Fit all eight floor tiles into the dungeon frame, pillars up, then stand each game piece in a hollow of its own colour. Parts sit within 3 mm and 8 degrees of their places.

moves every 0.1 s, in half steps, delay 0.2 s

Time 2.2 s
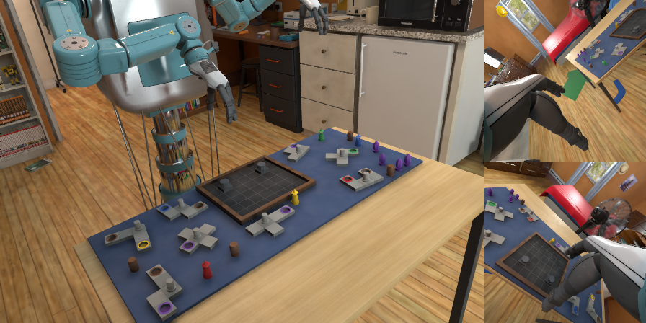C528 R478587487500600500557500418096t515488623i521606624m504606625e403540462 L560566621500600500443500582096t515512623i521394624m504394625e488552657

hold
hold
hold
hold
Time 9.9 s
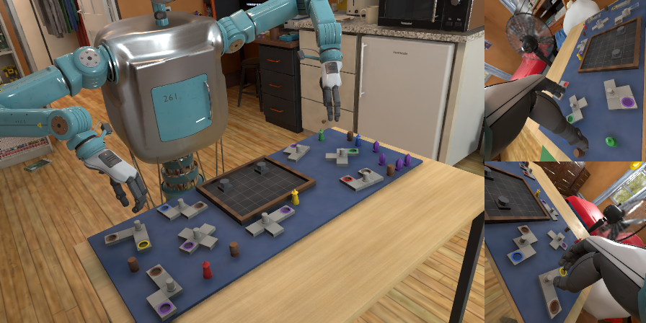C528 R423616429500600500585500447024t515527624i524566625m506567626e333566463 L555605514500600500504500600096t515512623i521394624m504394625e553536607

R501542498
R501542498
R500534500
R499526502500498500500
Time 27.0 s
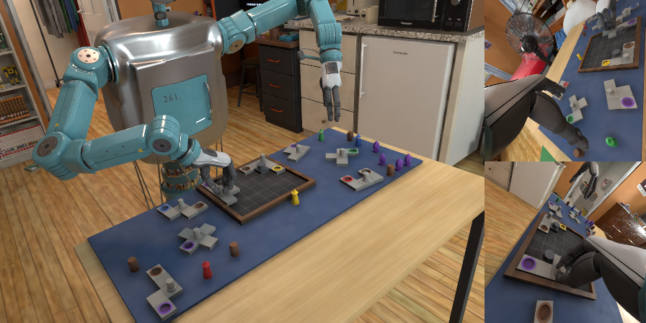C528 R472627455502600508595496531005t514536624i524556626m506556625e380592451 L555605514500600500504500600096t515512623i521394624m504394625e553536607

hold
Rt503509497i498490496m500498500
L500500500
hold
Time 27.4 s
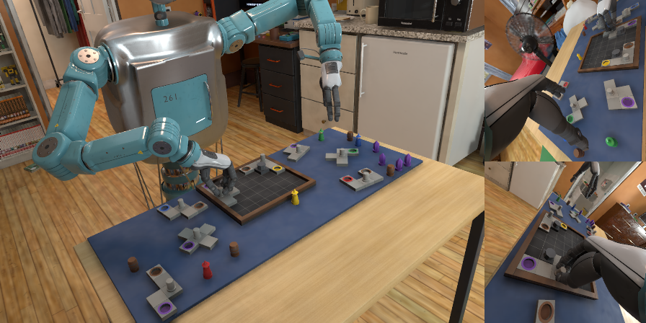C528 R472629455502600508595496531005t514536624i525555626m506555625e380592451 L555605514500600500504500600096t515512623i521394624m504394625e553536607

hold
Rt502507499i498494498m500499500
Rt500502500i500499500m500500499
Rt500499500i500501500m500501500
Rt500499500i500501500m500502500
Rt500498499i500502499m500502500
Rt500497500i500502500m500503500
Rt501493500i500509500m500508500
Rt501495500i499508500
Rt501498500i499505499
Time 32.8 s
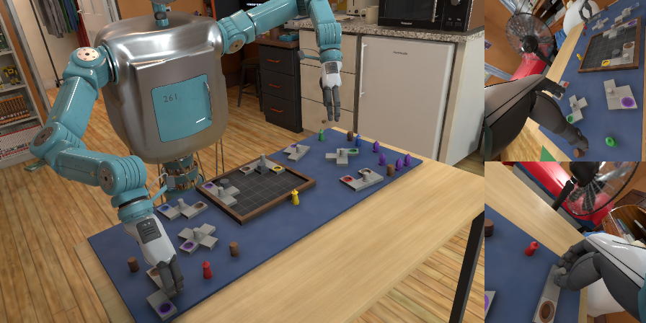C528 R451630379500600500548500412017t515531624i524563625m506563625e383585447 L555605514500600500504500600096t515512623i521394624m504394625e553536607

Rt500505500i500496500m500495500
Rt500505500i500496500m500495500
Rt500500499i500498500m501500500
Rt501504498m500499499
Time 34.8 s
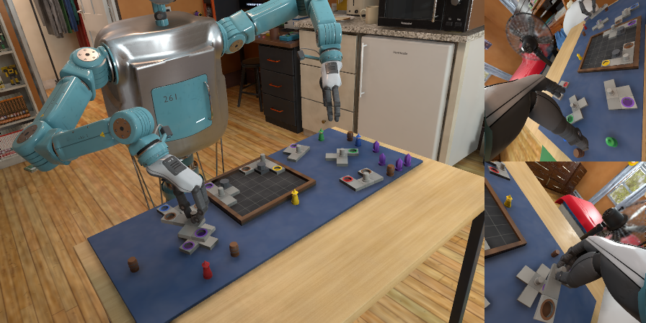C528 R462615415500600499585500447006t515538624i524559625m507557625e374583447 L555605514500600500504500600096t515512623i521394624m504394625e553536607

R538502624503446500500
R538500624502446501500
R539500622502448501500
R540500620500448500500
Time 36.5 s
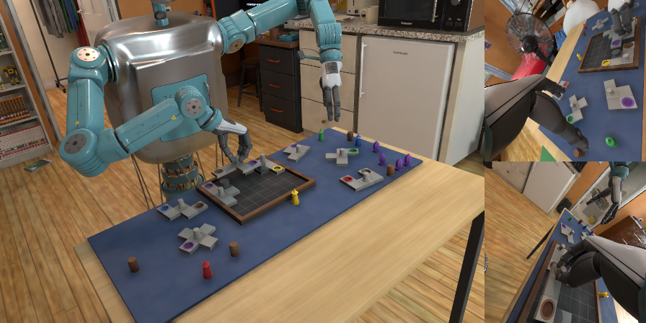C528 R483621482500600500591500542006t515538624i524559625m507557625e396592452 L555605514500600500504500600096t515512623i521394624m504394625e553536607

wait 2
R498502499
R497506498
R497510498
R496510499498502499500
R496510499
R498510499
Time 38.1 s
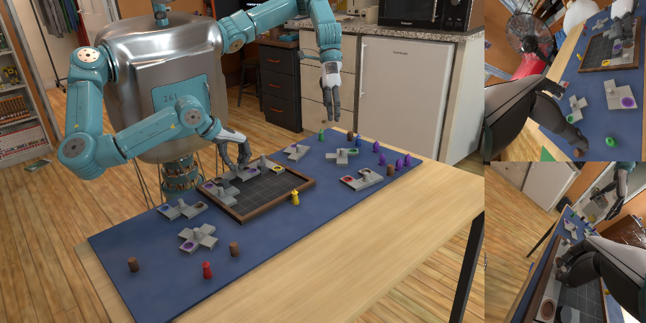C528 R482627481501600499591499542006t515538624i524559625m507557625e393595453 L555605514500600500504500600096t515512623i521394624m504394625e553536607

R500506500
hold
hold
hold
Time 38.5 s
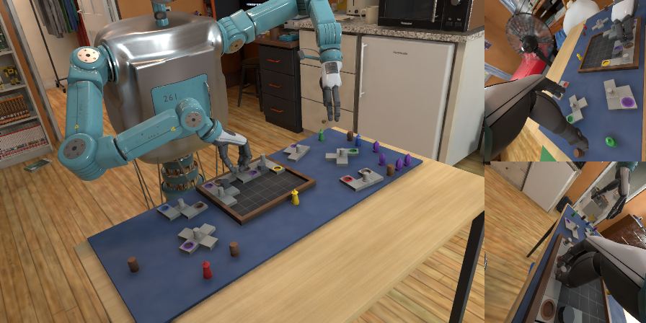C528 R482629482501600499591499542007t515537624i524559625m507558625e393595453 L555605514500600500504500600096t515512623i521394624m504394625e553536607

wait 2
Rt500505498i499497499m500498499
Rt500501500i500499500m500499500
Rt500499500i500501500m500501500
Rt500498500i500502500m500502500
Rt500498500i500502500m500503500
Rt500497500i500503500m500503500
Rt500494500i500505500m500506500
Ri500504500m500504500
Ri500502500
hold
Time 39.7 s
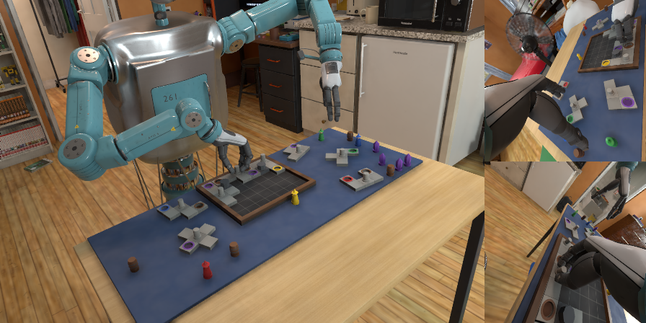C528 R482629482501600499591499542015t515533624i524563625m507562625e393596453 L555605514500600500504500600096t515512623i521394624m504394625e553536607

R500498500
R500492500i499500500
R498478499
R495460496
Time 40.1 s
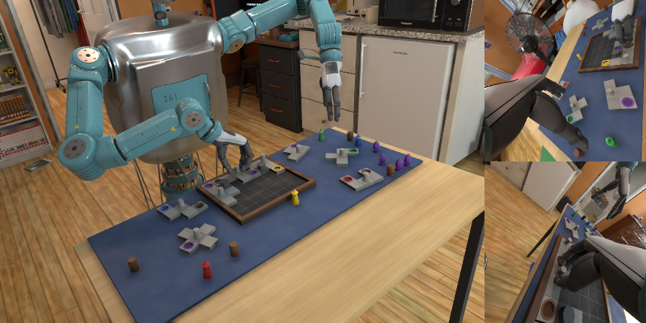C528 R482628482501600499591499542020t515529624i524565625m507564625e393596453 L555605514500600500504500600096t515512623i521394624m504394625e553536607

R484450485
R467454467500498500500
R445466447502496501500
R426484429502496501500
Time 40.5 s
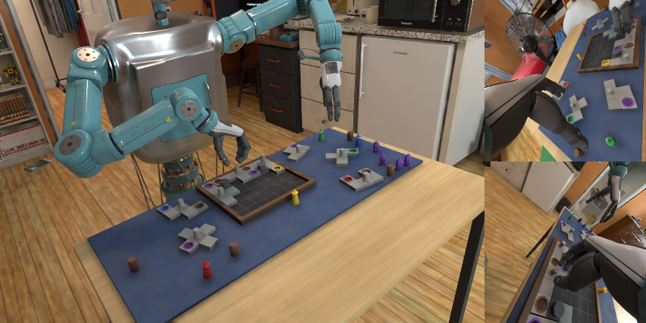C528 R480620479501600499591499542021t515529624i523565625m507564625e392592451 L555605514500600500504500600096t515512623i521394624m504394625e553536607

R416496419502496501500
R413500414500496503500
R414500415500496503500
R420504424500496500500
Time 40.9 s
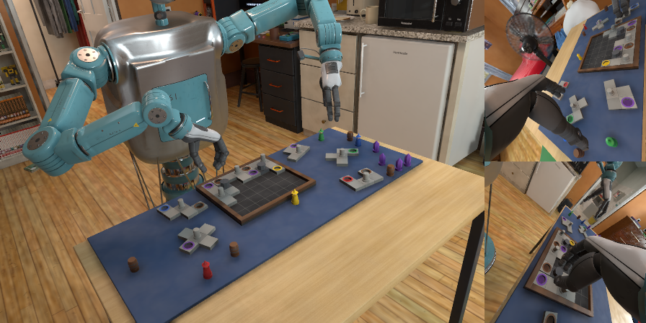C528 R464617464501600500590499544021t515529624i523565625m507564625e377587449 L554605514500600500504500600096t515512623i521394624m504394625e553536607

R437510441500496500500
R460518461
R479520478
R492516491
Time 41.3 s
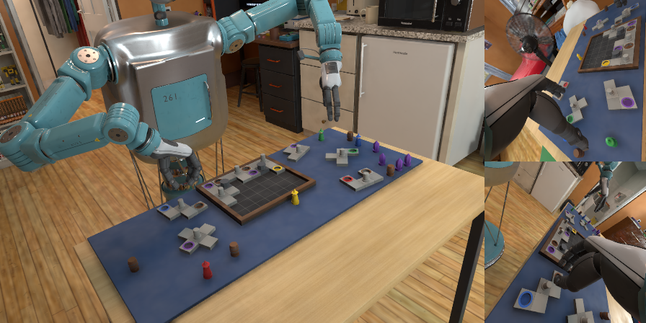C528 R449618450501600500588499547021t515529624i523565625m507564625e362583451 L554605514500600500504500600096t515512623i521394624m504394625e553536607

R498508496
R500504500
hold
hold
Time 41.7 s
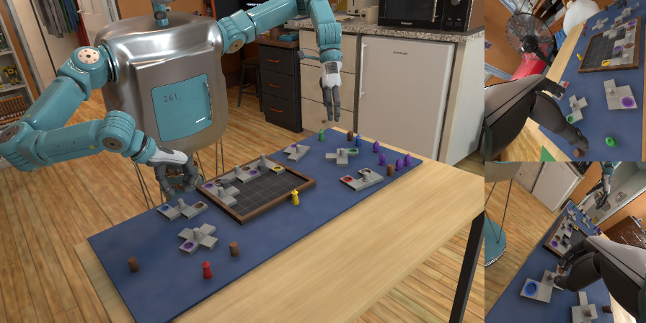C528 R447621448500600500588500547021t515529624i523565625m507564625e359584452 L555605514500600500504500600096t515512623i521394624m504394625e553536607

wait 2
R500502500t500498500i500501500m500502500
R500508500
R500520500
R502528501500498500500
R502532501
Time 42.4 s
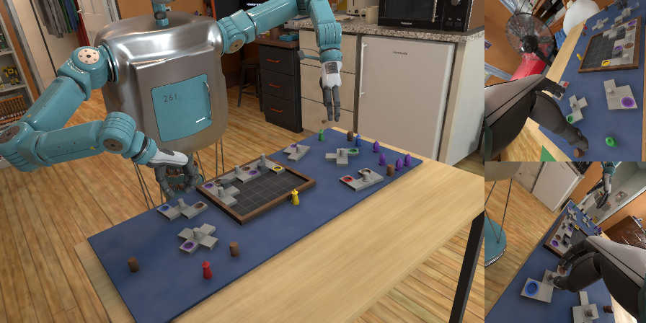C528 R447622448500600500588500547023t515528624i523566625m507566625e359584452 L555605514500600500504500600096t515512623i521394624m504394625e553536607

R500532500e499504502
R500524500
R498512499
hold
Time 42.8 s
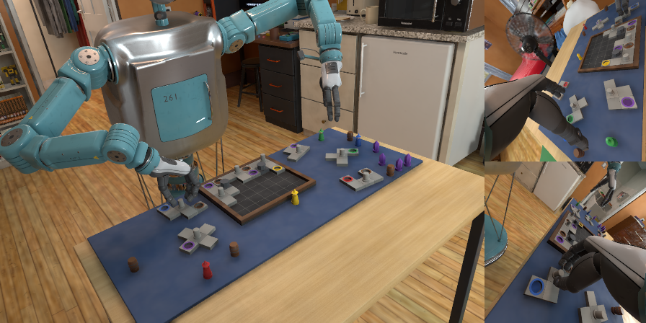C528 R447629448500600500588500548024t515527624i523566625m507566625e359586453 L555605514500600500504500600096t515512623i521394624m504394625e553536607

hold
R500500500
hold
Rt500503500i500498500m500498500
Rt500505500i500496500m500496500
Ri500496500m500496500
Rt500504500i500496500m500496500
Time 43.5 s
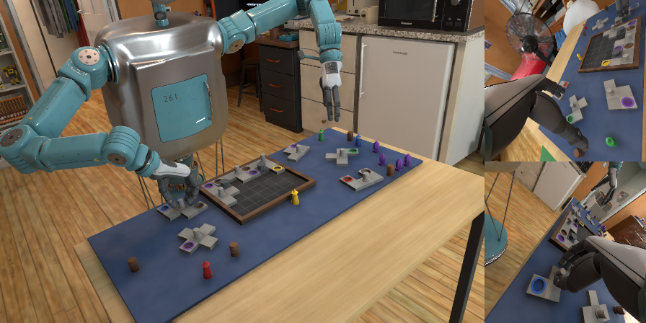C528 R447630448500600500588500548022t515529624i523565625m507565625e359586453 L555605514500600500504500600096t515512623i521394624m504394625e553536607

Rt500504500i500495500m500496500
Rt500504500m500496500
Rt500504500i500495500m500496500
Rt500499500i500495500m500495500
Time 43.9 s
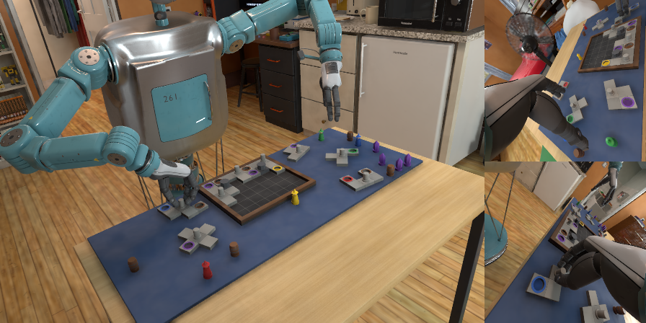C528 R447630448500600500588500548011t515534624i524560625m507560625e359586453 L555605514500600500504500600096t515512623i521394624m504394625e553536607

Rt500499500i500500499m500495500
Rt501504499i500499499m500500499
Rt501510497i499498499m500500499
Rt501511497i499497499
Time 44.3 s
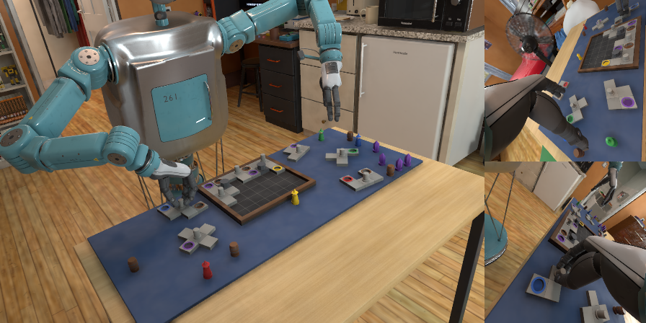C528 R447630448500600500588500548009t515533625i524557625m507556626e359586453 L555605514500600500504500600096t515512623i521394624m504394625e553536607

Rt500508498i499496499m499498499
R500494500m499497499
R500486500500502500500
R506468499500506500500i499495498
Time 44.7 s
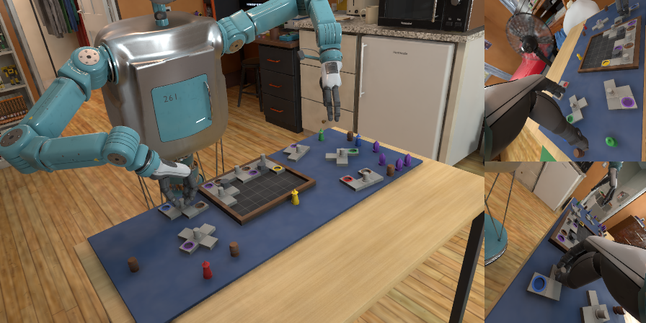C528 R447630448500600500588500548007t515536624i524558625m506558625e359586453 L555605514500600500504500600096t515512623i521394624m504394625e553536607

R513450500500514500500t501507498
R526442500500528500500
R537446498500544500500
R547462499500556500500
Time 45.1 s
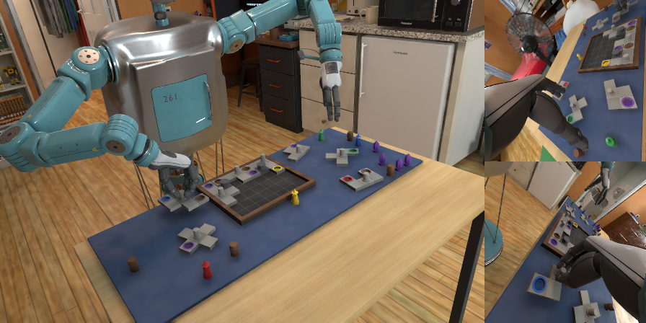C528 R449622448500600500591500541006t515536624i524557625m506557625e359584452 L555605514500600500504500600096t515512623i521394624m504394625e553536607

R554480499500562500500t501508497m500497498
R556492500500566500500t502509497i499494498
R557496499500566500500
R557500499500566500500m500497499
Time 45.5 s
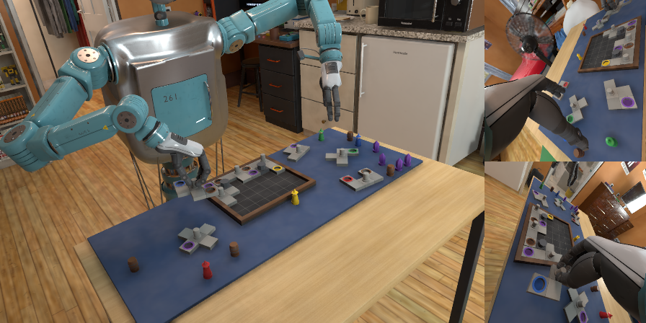C528 R459615447499600500600501501006t515536624i524557625m506557625e364583450 L555605514500600500504500600096t515512623i521394624m504394625e553536607

R557500499500568500500t501509497
R557500499498568499500
R556500500498568499500
R556500500500568500500
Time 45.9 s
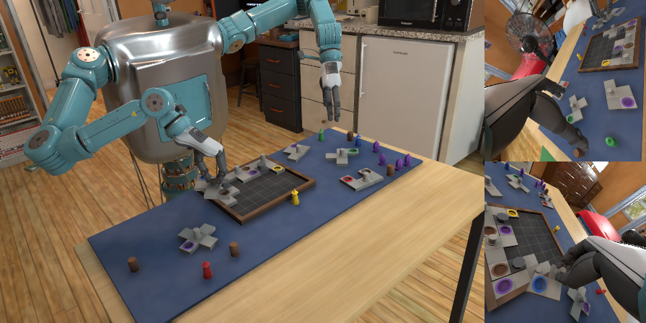C528 R471615447499600500588501453006t515536624i524557625m506557625e378587448 L555605514500600500504500600096t515512623i521394624m504394625e553536607

R554504499500566500500
R551514499499560502500
R543524500499552502500
R530530501499536502500e550506521
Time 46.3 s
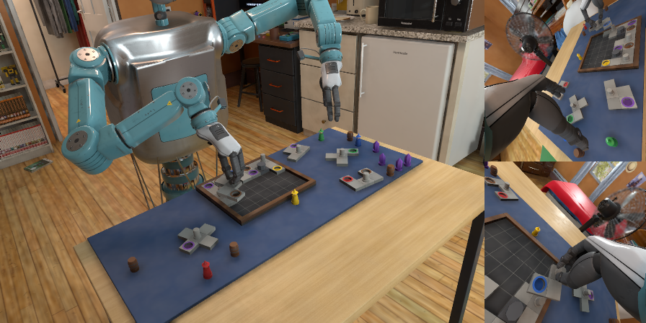C528 R483615447500600501556500417006t515537624i524557625m506557625e398590451 L555605514500600500504500600096t515512623i521394624m504394625e553536607

R516536500500520500500e523508513
R507528498500508500500
R503518500
hold
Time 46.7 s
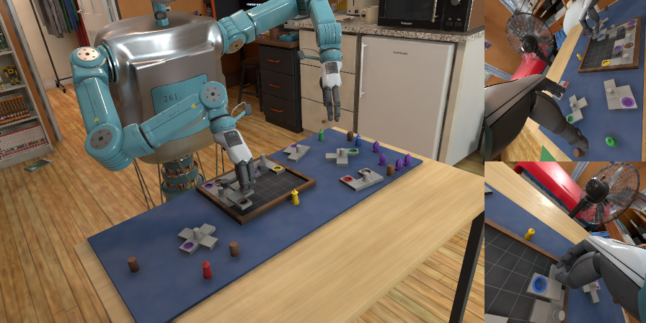C528 R488622447500600501536501407006t515537624i524557625m506557625e410592455 L555605514500600500504500600096t515512623i521394624m504394625e553536607

R499502502498500499500
hold
hold
hold
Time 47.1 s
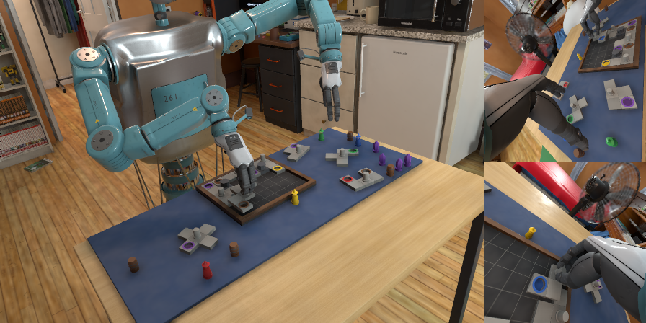C528 R489623447500600500536500407006t515537624i524557625m506557625e410593456 L555605514500600500504500600096t515512623i521394624m504394625e553536607

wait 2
R499502502499500502500
R500506503496502502500
R501508506493502502500
R501510506493502502500
R500512503
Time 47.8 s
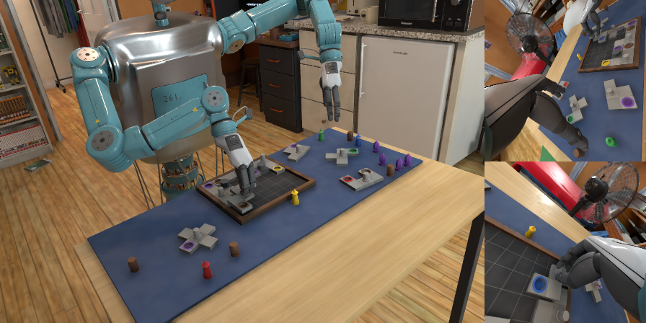C528 R488624447499600498535499406006t515537624i524557625m506557625e410593456 L555605514500600500504500600096t515512623i521394624m504394625e553536607

R500512500t501508498i498493498
R498512499
R497510498
R498510499
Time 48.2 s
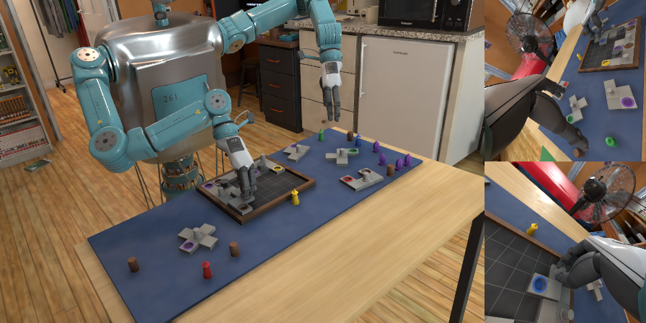C528 R488626447498600495534496406006t515536624i524557625m506557625e410594457 L555605514500600500504500600096t515512623i521394624m504394625e553536607

R500508500
hold
R500502500
hold
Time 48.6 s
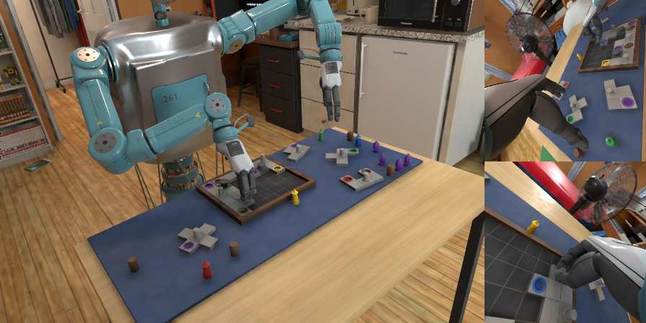C528 R488628447498600495534496406006t514536624i523557625m506557625e410595457 L555605514500600500504500600096t515512623i521394624m504394625e553536607

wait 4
Li501500500m501500500
Li502500500m502500500
hold
Li502500500
hold
hold
hold
L500494500
L500490500
L500484503500494500500
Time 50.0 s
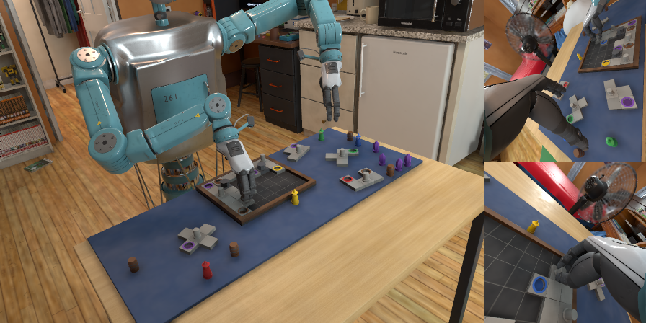C528 R488628447498600495534496406006t514536624i523557625m506557625e410595457 L555605514500600500504500600096t515512623i524395624m506394625e553536607

L501482506500486500500
L503486512500472500500
L504496518502458501500
L504500524502446501500
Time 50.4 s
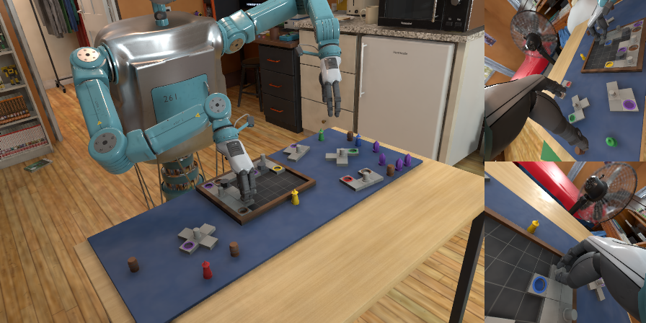C528 R488628447498600495534496406006t514536624i523557625m506557625e410595457 L555601515500600500496500600096t515512623i524395624m506394625e553535608

L505500527500440500500
L504498524498444499500e497510513
L504500518500456500500
L501500511500472500500
